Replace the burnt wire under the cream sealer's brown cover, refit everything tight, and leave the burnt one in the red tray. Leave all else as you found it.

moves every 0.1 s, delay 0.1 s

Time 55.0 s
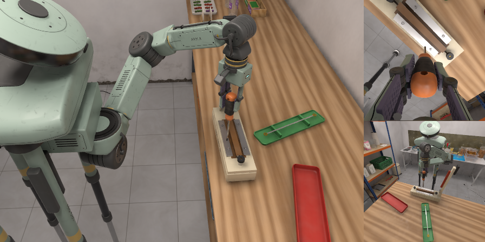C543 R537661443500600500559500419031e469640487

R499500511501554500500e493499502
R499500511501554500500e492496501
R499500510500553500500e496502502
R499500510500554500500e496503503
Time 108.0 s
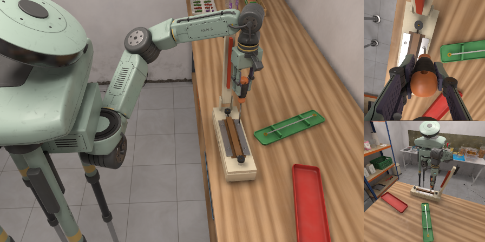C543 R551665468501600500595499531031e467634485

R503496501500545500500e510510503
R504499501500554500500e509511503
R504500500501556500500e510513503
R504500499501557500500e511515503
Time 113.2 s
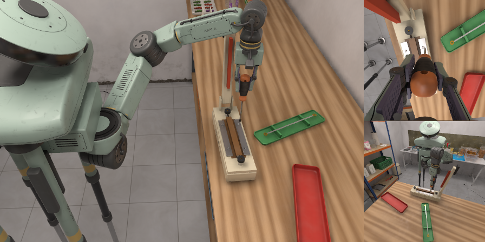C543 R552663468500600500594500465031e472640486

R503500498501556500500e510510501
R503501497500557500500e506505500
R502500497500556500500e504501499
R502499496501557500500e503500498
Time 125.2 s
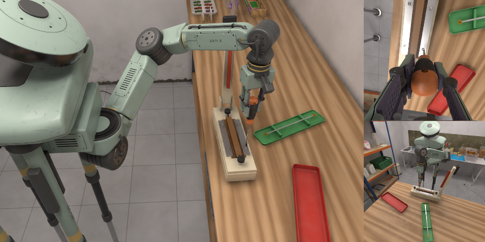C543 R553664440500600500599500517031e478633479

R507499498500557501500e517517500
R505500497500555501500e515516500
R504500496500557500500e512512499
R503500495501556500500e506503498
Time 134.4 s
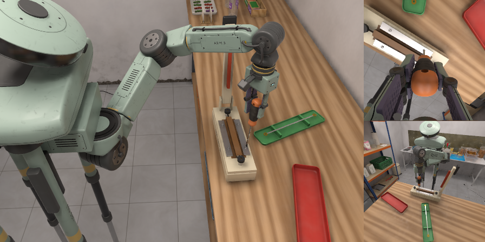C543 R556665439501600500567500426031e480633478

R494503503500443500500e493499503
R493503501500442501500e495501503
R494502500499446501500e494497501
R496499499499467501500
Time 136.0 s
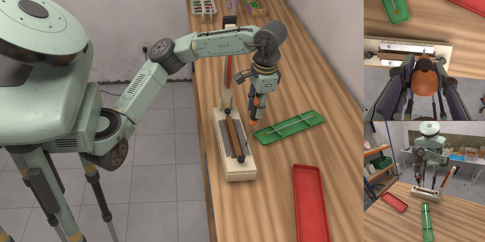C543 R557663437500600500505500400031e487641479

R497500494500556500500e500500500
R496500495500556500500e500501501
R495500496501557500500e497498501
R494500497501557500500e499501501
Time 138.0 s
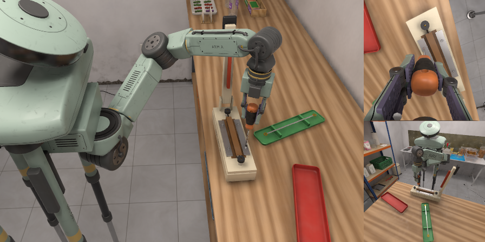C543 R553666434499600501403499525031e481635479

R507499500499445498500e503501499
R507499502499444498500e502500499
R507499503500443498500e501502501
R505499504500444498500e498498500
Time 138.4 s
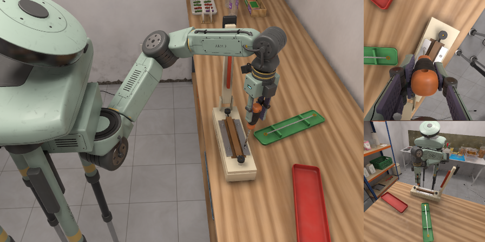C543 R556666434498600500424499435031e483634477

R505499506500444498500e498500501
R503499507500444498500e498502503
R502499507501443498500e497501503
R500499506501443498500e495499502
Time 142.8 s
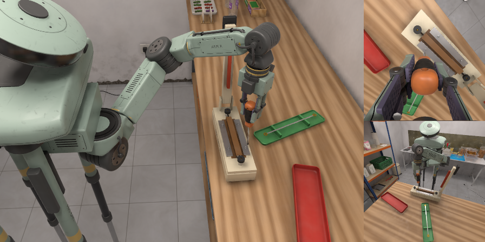C543 R551662432500600500432500574031e485641480

R499500498501527500500e504504500
R500504499500515500500
R500508500
R500508501e497500502
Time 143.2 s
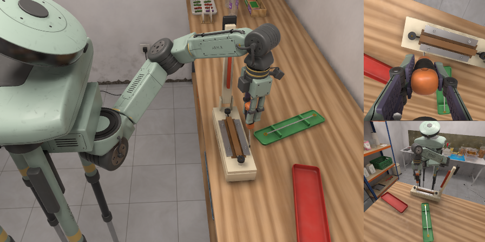C543 R550663431500600500469500595031e486643480

R500506500e494494500
R500504500e494493500
R500504500e495494500
R500503500500500500500e497496500
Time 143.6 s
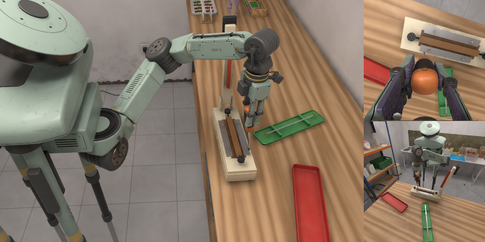C543 R551666431500600500468500595031e483640481

Re499499500
hold
hold
R500496500
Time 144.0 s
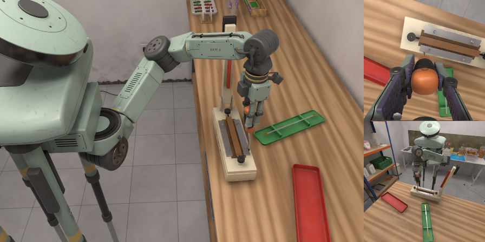C543 R550666431501600500469500595031e483640481

R500491501
R501491504
R501494508
hold
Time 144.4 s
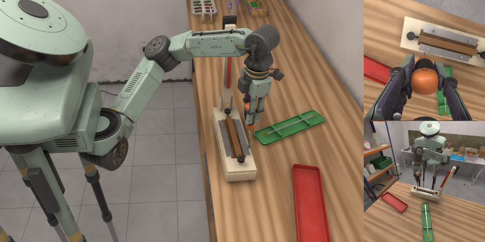C543 R551663432500600500469500595031e483639480

R500499502
hold
R500500500
R499500500
R494502502
R490503503e490500506
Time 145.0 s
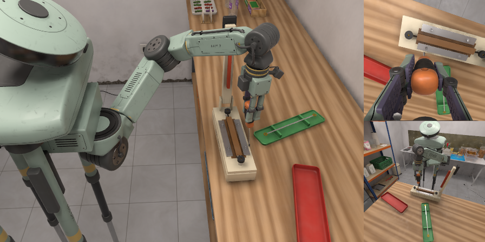C543 R550663434500600500469500595031e482640481

R492503503
R497503501
R500506500
R501507499500496501500
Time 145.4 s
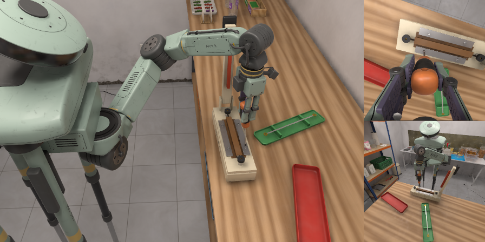C543 R548665434501600500468500595031e480640482

R503504496500476500500e498492496
R505503492500455500500e495481492
R509503491500445500500e496480490
R511503493500443500500e504491492
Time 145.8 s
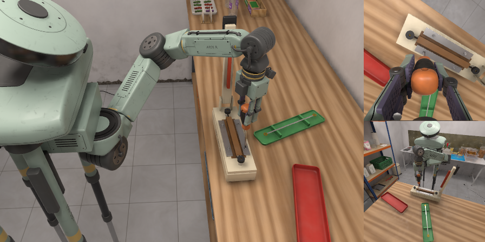C543 R549666433500600500438500579031e479636481

R512503495500442499500e510502495
R513503498500443499500e507501496
R514502501500444498500e507502497
R514502503500442498500
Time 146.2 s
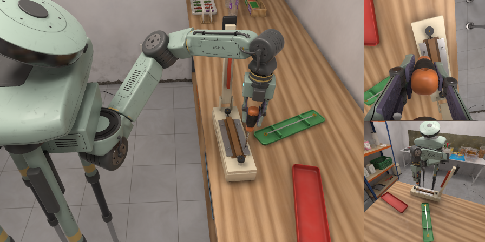C543 R553666430498600501400498506031e483633477

R513502506500443498500e503501499
R511502508501443497500e501502501
R510502510501443497500e500503502
R508502512502442498500
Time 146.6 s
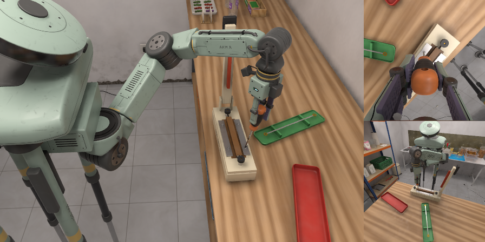C543 R558666432498600499430498428031e485634475

R505502513502442498500e495499502
R502502513502443498500e492498504
R499502513502443499500e493501505
R496502512502444500500e491499505
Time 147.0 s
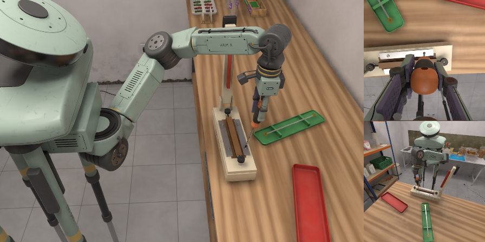C543 R560666437499600499510499401031e484634476

R494502511501443500500e490500506
R492502510501442500500e489500506
R490502507501444500500e490501506
R489501504501443500500e490502507
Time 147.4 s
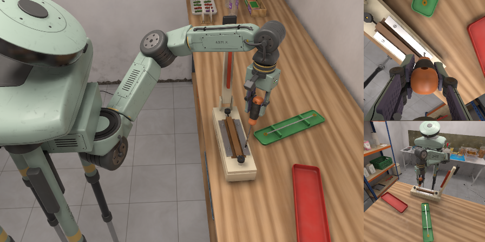C543 R557666442500600499587500451031e479634479

R489501501501443500500e489498505
R490502500501446500500e489496503
R494502499501466499500e493498502
hold
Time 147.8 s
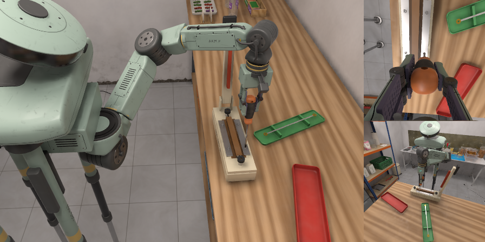C543 R552666443499600500598501521031e476633481

hold
hold
R501498500
R502494501500504499500
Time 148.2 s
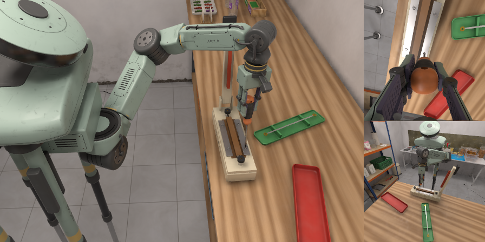C543 R551666442499600500595501531031e475633481

R506493501500523499500
R510496501501545499500e516513500
R512500499501555500500e519515499
R512500497500556500500e520516498
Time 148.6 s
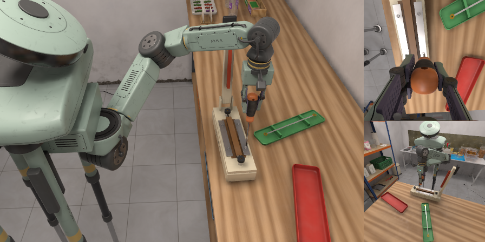C543 R555664443500600500599500485031e479636481

R511500494500556500500e519515497
R509500492500556500500e514506494
R507500490501557500500e510500493
R505499489500557500500e508500494
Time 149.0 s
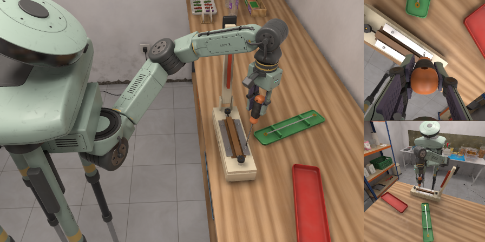C543 R559664440500600500555500416031e486641479

R503499488500557500500e506498495
R501500488500557500500e506502497
R497500488500555500500e503499498
R495500489500556500500e501500499
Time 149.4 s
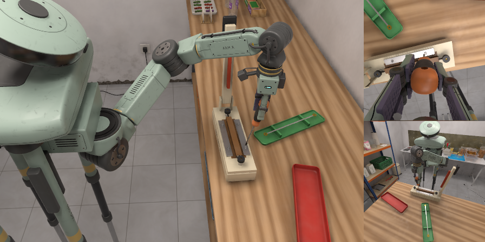C543 R560664434500600500463500407031e490641477

R493500490500557500500e498497500
R491500491500557500500e498500501
R489499494500557500500e495498503
R488500497500557501500e495501504
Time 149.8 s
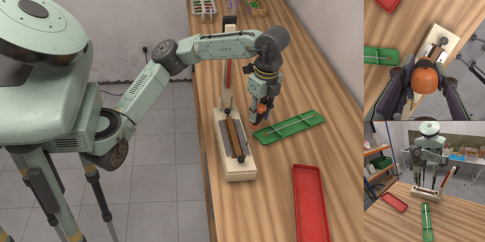C543 R556664431501600500410501457031e489641477

R488500499500557501500e492499505
R488500501500556500500e493503506
R488499504500557500500e491500506
R490500507500556500500e488497506
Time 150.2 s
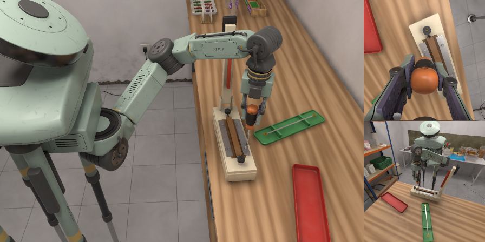C543 R551664431500600500409500541031e486641479

R492500509500557500500e491500506
R493500509500552500500e491499505
R496504506500532501500e492498504
R499508501501508500500e495498502
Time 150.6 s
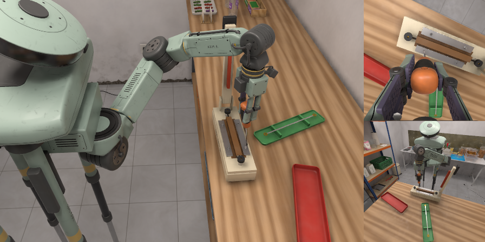C543 R548664434500600500464500593031e482641482

R503506495501478500500e497492497
R507505492500455500500e499489494
R510505492500445500500e500487492
R511505493500442500500e499484490
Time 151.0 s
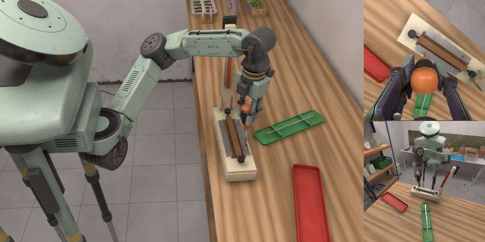C543 R550665431500600500423500564031e481636480

R512505496500442499500e503493493
R513505499500442499500e507498495
R514505502500442500500e508501496
R513505504500443500500e508503497
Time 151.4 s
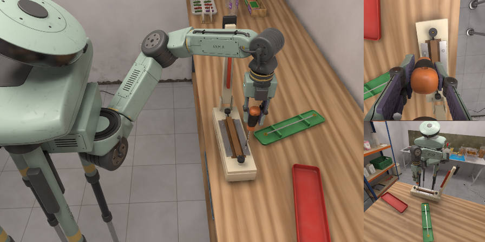C543 R554665430500600500400500495031e482633477

R512505506501441500500e505502498
R510504508501442500500e505505500
R508504510500442500500
R506504512500442500500e500503502
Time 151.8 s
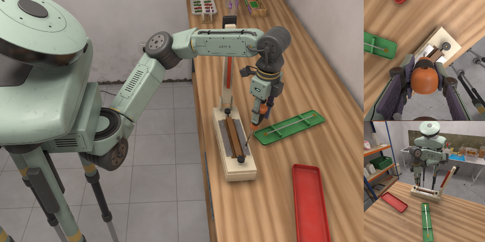C543 R559665433500600500448500415031e485633475

R503504513500443500500
R501504513500443500500e495500503
R498504512500442500500e493500504
R496504511500442501500e494502505
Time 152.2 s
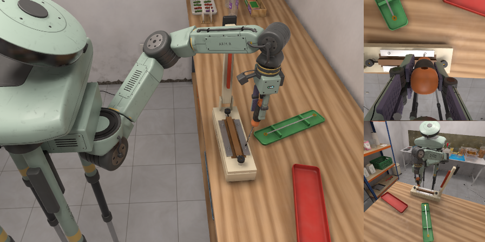C543 R560665438501600500520500402031e483633476

R494504510500443501500e492501506
R492504508500442501500e493504507
R490504506500441500500e489501507
R489504504499442500500e487498506
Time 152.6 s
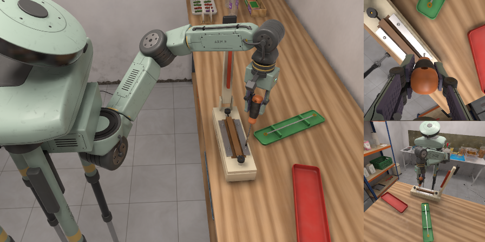C543 R556665443501600501592500461031e479633479

R489504501499443500500e490502506
R489504499500446500500e490499504
R494504498500467501500
R499504499499488501500
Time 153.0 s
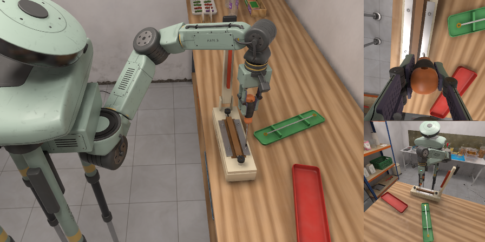C543 R552665443500600501596499529031e474632480

hold
R500504500500499500500
hold
hold
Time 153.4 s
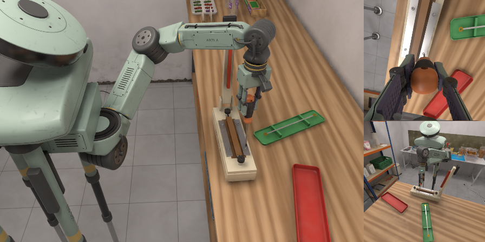C543 R551665443500600501595499531031e474632480

R501501499
R501497499
R501493499
R500491500500501500500
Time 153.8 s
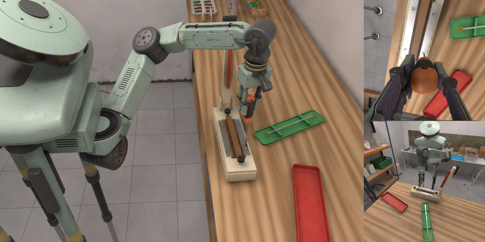C543 R552664443500600501595500531031e474632480

R499494499500510500500
R499499498500522500500
R500501497500534500500e507511504
R499500496500543500500
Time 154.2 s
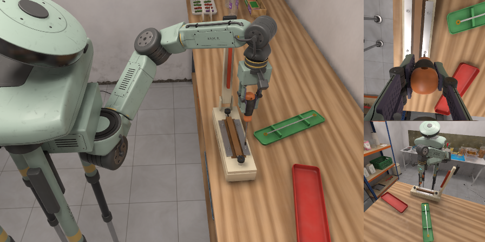C543 R551662442500600501600500508031e476633480

R498500495500548500500e511515504
R499500495500552501500e512516503
R499500495500554501500e510513501
R499500495500553500500e504504500
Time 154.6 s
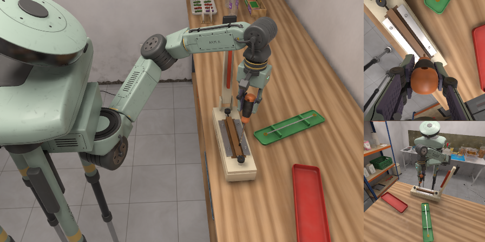C543 R551662440500600500579500438031e480639482

R498500495500553500500e502502500
R498499495500553500500e500499499
R499500495500553500500e502501499
R498500495500553500500e501499499
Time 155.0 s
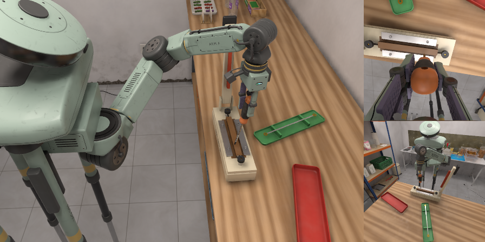C543 R550662438500600500510500401031e482641482

R498500495500553500500e502501500
R499500495500553500500e501499499
R499500495500554500500e499496498
R498500495500554500500e501499499
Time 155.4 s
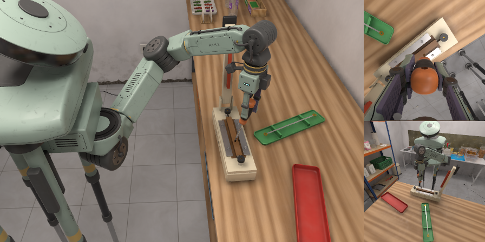C543 R550663436500600500436500423031e482641482

R498499495500553500500e502500499
R499500496500552500500e503501499
R498500495501552500500e502500499
R498500495501553500500e502501499
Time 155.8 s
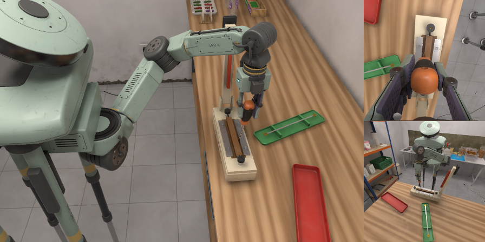C543 R549663434500600500400500493031e483641481

R499499495500554500500e500497498
R499500495500554500500e502501499
R498500495500550500500e501499499
R499500496500545500500e503501499
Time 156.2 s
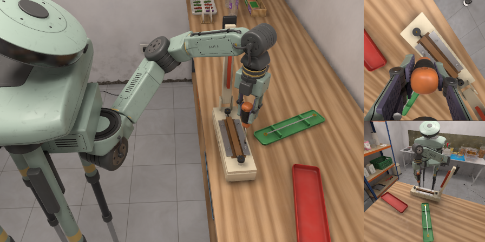C543 R548663431500600500426500567031e483641481

R499499497500538500500e503501499
R499501498500527500500e497495499
R499504499500514500500
R500506500
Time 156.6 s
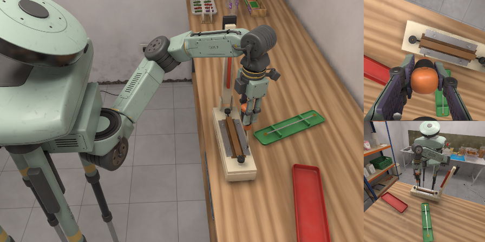C543 R548663430500600500467500594031e483640480

R500508500e499502502
R500507500500500500500e498501502
R500505500e499501501
R500504500
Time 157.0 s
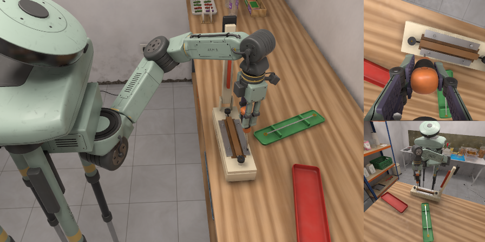C543 R548666430500600500469500595031e482641481

R500503500
R500502500
hold
hold
R500496500
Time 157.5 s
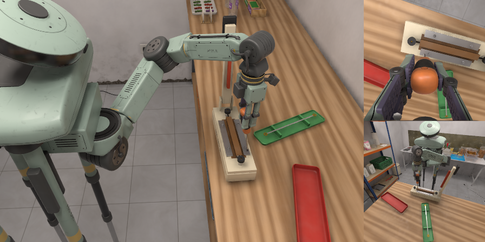C543 R548667430501600500469500595031e482641482

R500491501
R501491504
R501494507
R501497506
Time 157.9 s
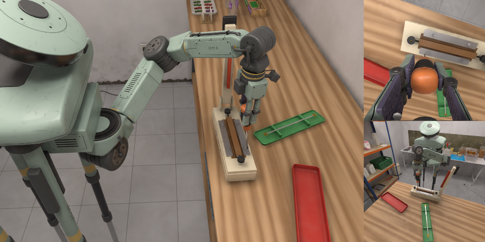C543 R548664431500600500469500595031e483640481

hold
hold
hold
R497501503
R494502506
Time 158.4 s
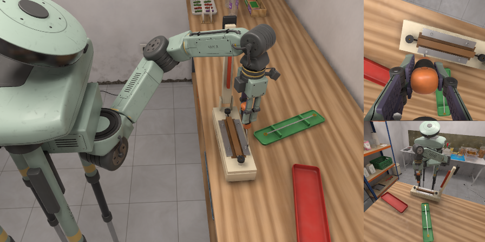C543 R548663432500600500469500595031e482640481

R495503505
R498504502
R500505500e499500501
R501506499500496501500e499498500
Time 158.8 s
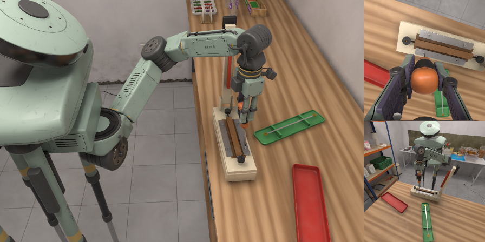C543 R546665434500600500468500595031e480642483

R504504494500477500500e498490496
R507502490500455500500e497481491
R510502489500446500500e498477487
R513502491500444500500e505489490
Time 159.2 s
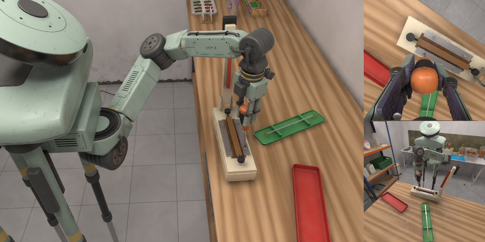C543 R548666432500600500438500578031e480637481

R515502494500443499500e508495492
R516502497500443499500e509500494
R516502501500443498500e508502496
R516502504500443498500e506502497
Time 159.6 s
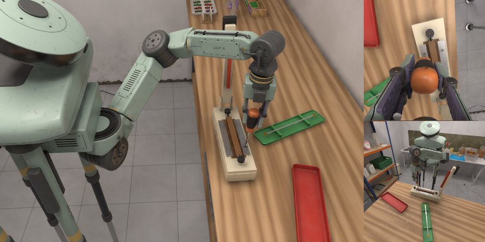C543 R553666429498600501400498505031e483633476

R515502508500443498500e506504499
R513502510501444498500e502501499
R511502512501444497500e500502502
R508502514502442497500e496500503
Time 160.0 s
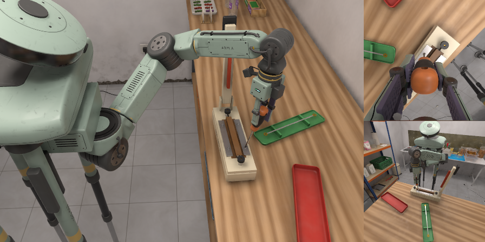C543 R559666431497600499430498428031e486634474

R505502516502442498500e494499503
R502501516502444499500e493499504
R499501516502443499500e492500506
R496501515502444499500e489500507
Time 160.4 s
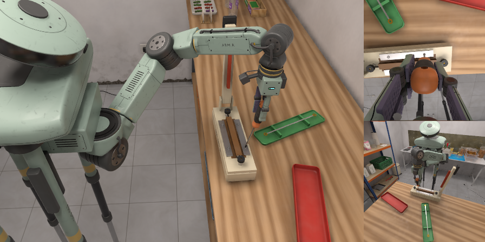C543 R561666437499600499510499400031e485634476

R493501514502444499500e487499507
R491501512502444500500e487498506
R488501509502442500500e487498506
R487501506502443500500e486497506
